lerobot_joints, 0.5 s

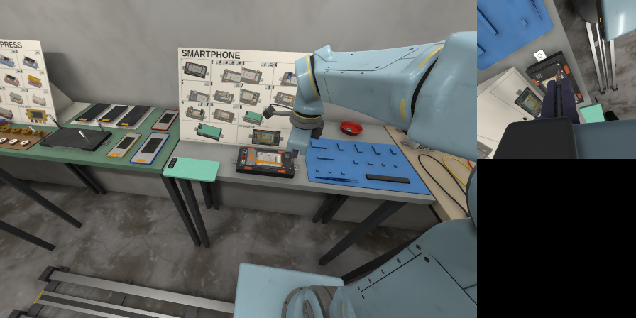R joints -6 -2 10 110 -25 86 95, 388 92 99, 0 -2 -100, -97 24 0, 7. Torso joints 258. Base. Head 8 46. Camera 19 196 426, 69 10 -72, 14 -99 0
{"j1.pos": -6.2, "j2.pos": -2.2, "j3.pos": 9.6, "j4.pos": 110.5, "j5.pos": -25.4, "j6.pos": 85.8, "j7.pos": 95.2, "grip.pos": 10, "t1.pos": 257.6, "forward.pos": 0.0, "left.pos": 0.0, "turn_left.pos": 0.0, "pan.pos": 8.1, "tilt.pos": 46.0}

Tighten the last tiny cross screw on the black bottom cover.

{"j1.pos": -4.7, "j2.pos": -2.7, "j3.pos": 10.4, "j4.pos": 110.7, "j5.pos": -24.8, "j6.pos": 86.0, "j7.pos": 138.6, "grip.pos": 1, "t1.pos": 257.3, "forward.pos": 0.0, "left.pos": -0.2, "turn_left.pos": 0.0, "pan.pos": 8.0, "tilt.pos": 46.0}
